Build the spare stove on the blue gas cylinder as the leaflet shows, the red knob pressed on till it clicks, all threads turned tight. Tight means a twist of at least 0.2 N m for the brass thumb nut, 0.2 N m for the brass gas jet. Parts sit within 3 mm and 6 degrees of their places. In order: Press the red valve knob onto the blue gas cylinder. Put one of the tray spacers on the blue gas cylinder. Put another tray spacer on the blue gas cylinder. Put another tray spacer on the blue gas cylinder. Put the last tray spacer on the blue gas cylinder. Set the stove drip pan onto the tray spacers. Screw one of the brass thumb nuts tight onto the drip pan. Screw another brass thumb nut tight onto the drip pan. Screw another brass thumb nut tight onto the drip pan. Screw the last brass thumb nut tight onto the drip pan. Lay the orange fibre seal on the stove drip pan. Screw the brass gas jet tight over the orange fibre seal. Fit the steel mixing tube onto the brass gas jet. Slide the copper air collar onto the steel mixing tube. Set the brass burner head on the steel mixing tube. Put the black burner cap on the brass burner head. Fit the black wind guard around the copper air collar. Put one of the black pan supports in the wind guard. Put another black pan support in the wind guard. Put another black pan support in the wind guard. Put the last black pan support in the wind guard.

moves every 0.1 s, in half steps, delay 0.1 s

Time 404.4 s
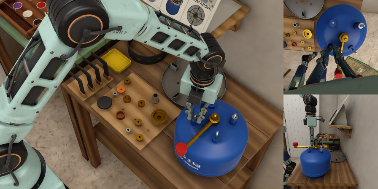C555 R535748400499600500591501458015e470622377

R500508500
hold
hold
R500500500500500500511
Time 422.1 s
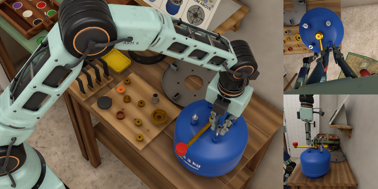C555 R549739385499600500582501442014e474624372

R500512500
R502510499
R500510500
R500510500
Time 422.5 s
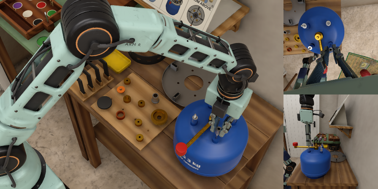C555 R549741385499600500582501442014e475625372

R500510500
R500510500
R500510500
R500510500
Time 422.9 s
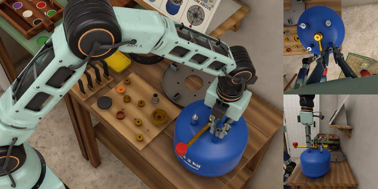C555 R549743386499600500582501442014e476626372

R500510500
R500510500
R500510500
R500510500
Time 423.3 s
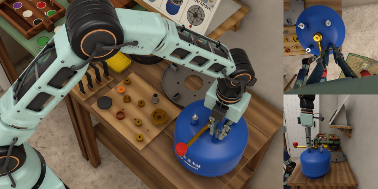C555 R549746386499600500582501442014e476627372

R500510500
R500512500
R500512500
R500510500
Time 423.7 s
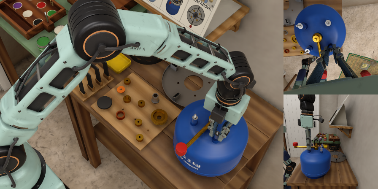C555 R549748386499600500582501442014e477628373

R500506500
R500504500
hold
hold
R500502500500500500511
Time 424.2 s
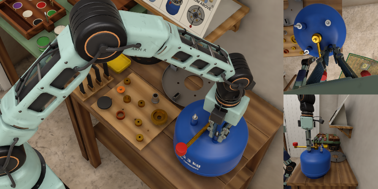C555 R549749386499600500582501442014e478628373

hold
hold
hold
R500486500
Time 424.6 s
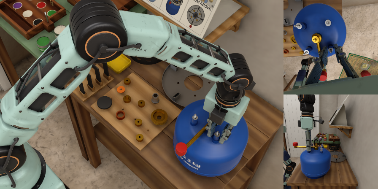C555 R549749386499600500582501442025e478628373

R499466498
R497448503
R494436513502500499500
R484446536504500499500
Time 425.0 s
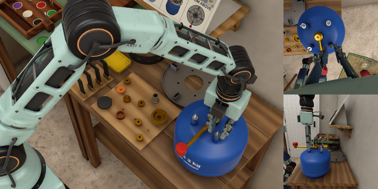C555 R548741386500600500582501442025e475625372

R467474566507502495500e462476519
R456494587508504493525
R454498597510504492500
R452500600512504493500
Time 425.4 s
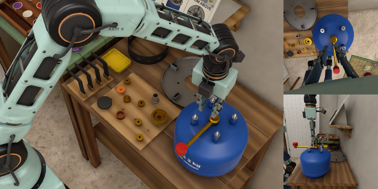C555 R540735404505600506580500441034e465619376

R454504597512504493500
R452510600512504491500
R454518597512504491500
R454534593512504491500
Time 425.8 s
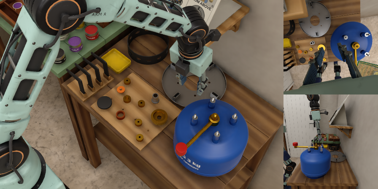C555 R531737423511598514579500438050e460617379

R461556581512504491500
R470576563512504491500
R483592539512504491500
R494600528514504491500
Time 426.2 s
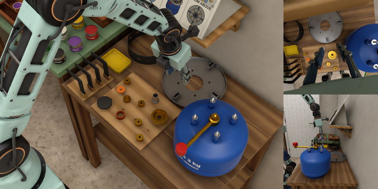C555 R523751439518596521577500436050e459620387

R499604530514504491500
R503594546512504491500
R505580569512504491500
R506564588511504489500
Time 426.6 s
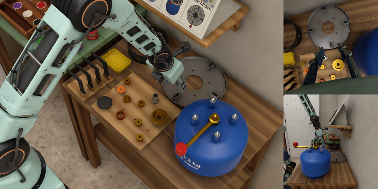C555 R523772448525593528574500433050e468631394

R506548599511504489500
R505532603511504489500
R506524605511504489500
R506520600511504489500
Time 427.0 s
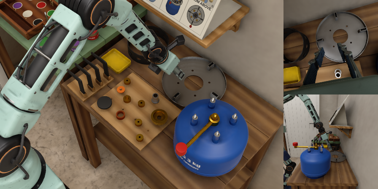C555 R524782469532588534572500431050e468645408

R505520586509504490500
R505520558506502493500
R503524531
R504520509
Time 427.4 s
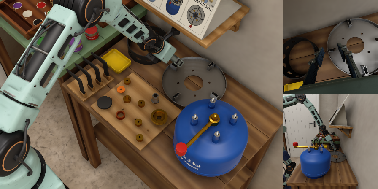C555 R525787485538585538571500429050e462656420

R501510502502500499500
hold
hold
R502512499
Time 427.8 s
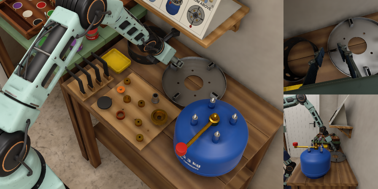C555 R525789486538584538571500429050e462658421

R502524499
R502530499
R500526500
R500522500
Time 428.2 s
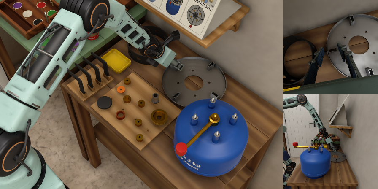C555 R525794486538584538571500429050e464662421

R500516500
R500510500
hold
R500500500
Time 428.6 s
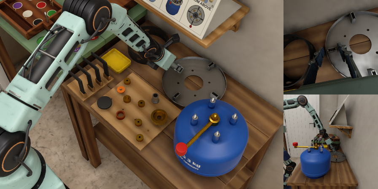C555 R525797486538584538571500429050e465665422

R500500500500500500460
R500500500500500500460
R500500500500500500460
R500500500500500500460
R500500500500500500490
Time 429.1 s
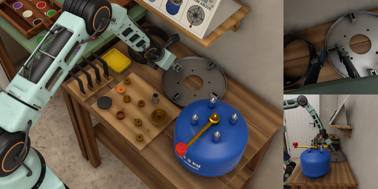C555 R525797486538584538571500429037e465665422

R500500500500500500490
R498500501500500500490
hold
hold
R500500500
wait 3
R500498500
R500496500499500498500
R500492500497500497500
R500488500
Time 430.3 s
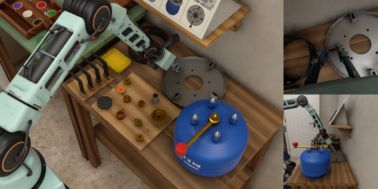C555 R525797486538584538571500429037e464665422

R503486501
R502484499499500496500
R502482499
R500474500
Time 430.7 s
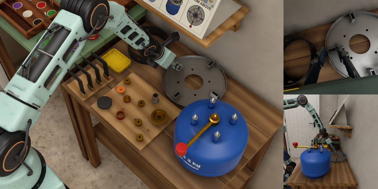C555 R525795486539584538571499429037e463663422

R499468498
R492462497497500497500
R486462497
R473470497
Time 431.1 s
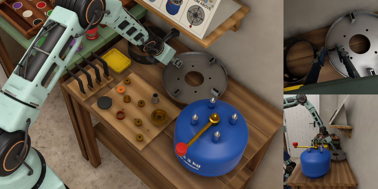C555 R525789486539584537571499429037e461658422

R459480494
R446476488
R439464485
R436442479
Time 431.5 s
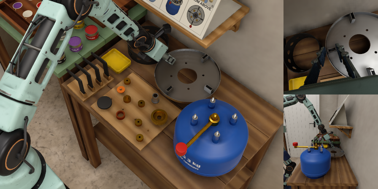C555 R516783485539584537571498429037e454651422

R441426475
R451412474
R461404472
R473400470
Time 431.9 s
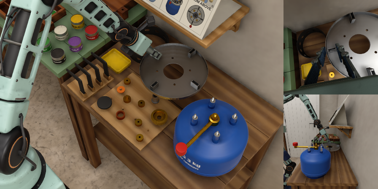C555 R504768480540584537570498429037e442636417

R484402463
R495404453499498496500
R505412440
R520428430
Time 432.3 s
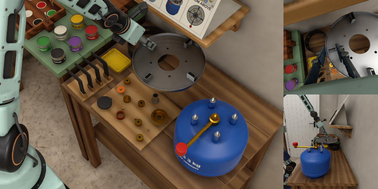C555 R500745471540584538571498430037e431618401

R533442419
R546460412
R552474412
R553486415
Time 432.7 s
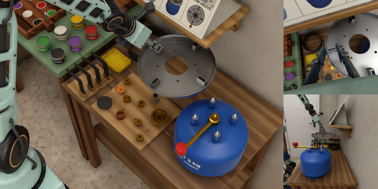C555 R507733453540584538571498430037e437610383

R552494418
R553498420
R553500420497502497500
R552500422
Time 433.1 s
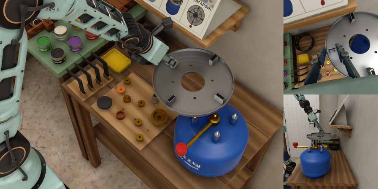C555 R516732439539584538571499430037e444608373

R546500429
R541500435496502495500
R535500446
R523506459
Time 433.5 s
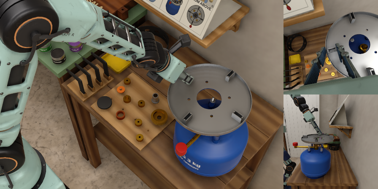C555 R527732424540584538571498429037e451608361

R516516470
R510520481
R503516492
R499508496
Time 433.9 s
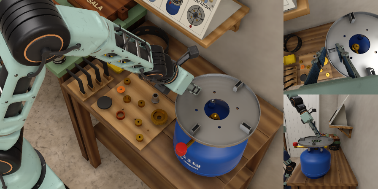C555 R531736418540584537571498429037e457610356

hold
hold
hold
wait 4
R499498496497498499500
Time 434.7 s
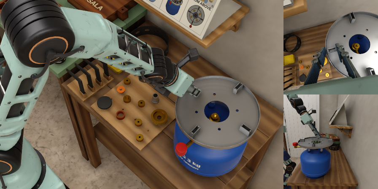C555 R531737417540584537571498429037e458610356

R499502496496498500500
R499506498494500500500
R498508501
R497508499
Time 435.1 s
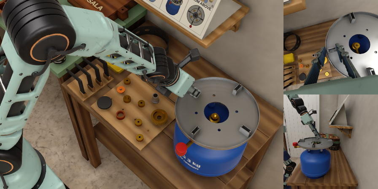C555 R531738418538585536571498430037e458611359

R499508496
R499508496
R499508498497500499500
R499508498
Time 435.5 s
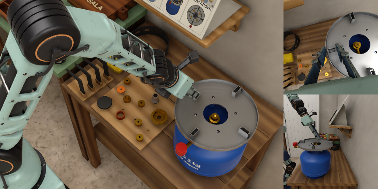C555 R530741417538585536571497430037e460612358

R501508497
R499508498
R499508498
R499506498
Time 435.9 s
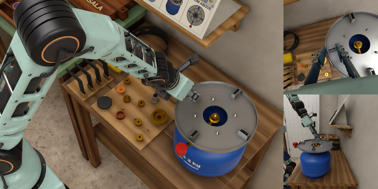C555 R530743417538585536571498430037e462613359

R499502498
hold
hold
R499502498500500500513
R499500498
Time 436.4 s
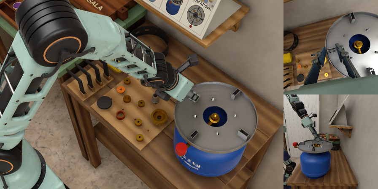C555 R530744417539585535571497430037e462613359

hold
R498496501
R500476500
R499456498
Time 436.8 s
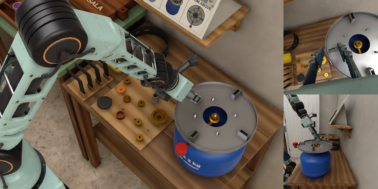C555 R530743417538585536571497430050e462613359

R490444497499496503500
R475448497498490505500
R449472490490474508500
R421508485485458512487
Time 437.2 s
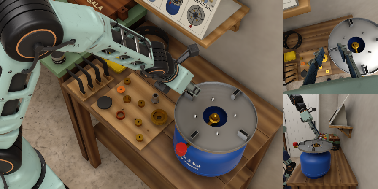C555 R528732417536586536573498432050e452608357

R413540484482450513500
R414562482477446513500
R423582484476444511500
R437594488476444509500
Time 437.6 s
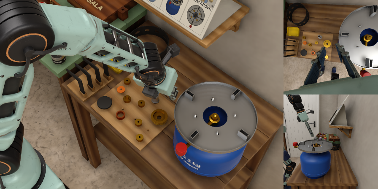C555 R510739413516593533593498462037e452608355

R453600490474444506500
R460604492473444502500
R467606493474444499500
R474602493475446497500
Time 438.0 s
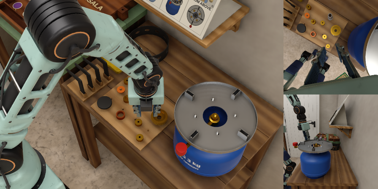C555 R498761411500598518600500505037e466617365

R478592493479454495500
R484576498483464494500
R490556497490480495500
R498534501497494497500
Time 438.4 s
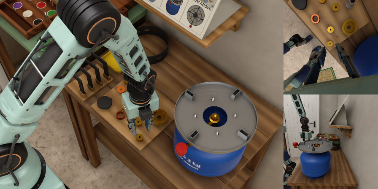C555 R493781409498600501592501540037e473629384

R499514498
R500504500
R498500501
hold
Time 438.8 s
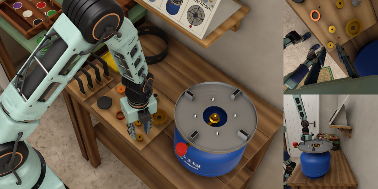C555 R493786409499600500591501542037e474632388

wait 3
R501500502
hold
hold
R498500501
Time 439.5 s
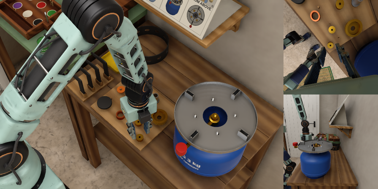C555 R493786410499600500591501542037e474632388

hold
R500506500
R500518500
R500530500
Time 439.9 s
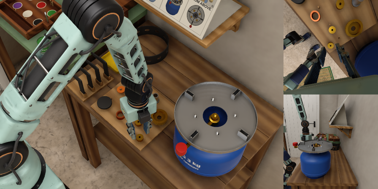C555 R493788410499600500591501542037e475633389

R500534500
R500530500
R500522500
R500514500
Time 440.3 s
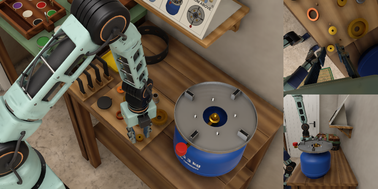C555 R493794410499600500591501542037e477638392

hold
hold
R498498501500500500463
hold
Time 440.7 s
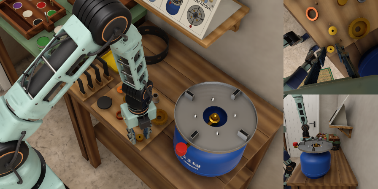C555 R493795410499600500591501542035e477639393

R500500500
hold
hold
hold
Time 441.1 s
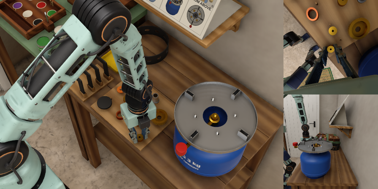C555 R493795410499600500591501542024e477639393

R500480500
R500456500
R503432497500494500500
R506418493500488500500e469440452
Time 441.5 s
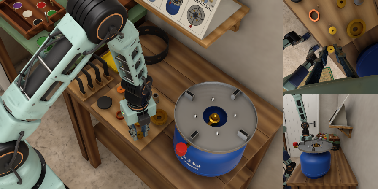C555 R493788410500600500591500543024e476635390

R512406491500478500500e466436438
R517400487500468500500e465438426
R520398484499464503500e464446424
R524398484499464503500
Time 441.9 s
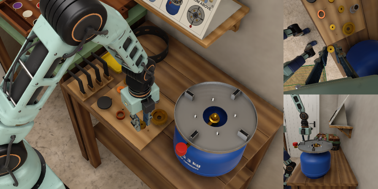C555 R495767407500600500581500559024e468621377

R533402485498464501500
R546406485500462500500
R561418485501462502500
R574426487501464502500
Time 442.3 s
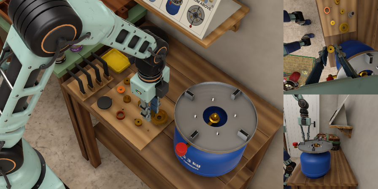C555 R504746404500600500561500579024e460612363

R586442491500464500500
R595458491500464500500
R604474492500464500500
R609484493499464498500
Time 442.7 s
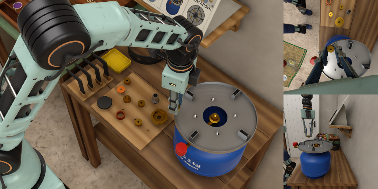C555 R523734402499600501537500593024e464614358

R607494495499462498500
R608498497499462498500
R606502496501464497500
R603502495501466497500
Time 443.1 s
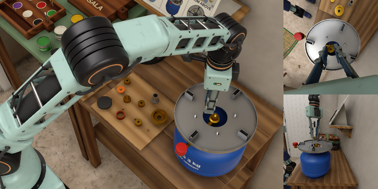C555 R549733401498600500506500600024e482628357

R585508498501472497500
R564516499499480498500
R534524500499490498500
R511524502
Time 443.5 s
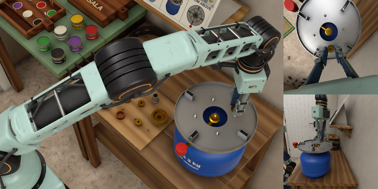C555 R563735400498600500491500600024e490638358

R503514501
hold
hold
hold
R500504500
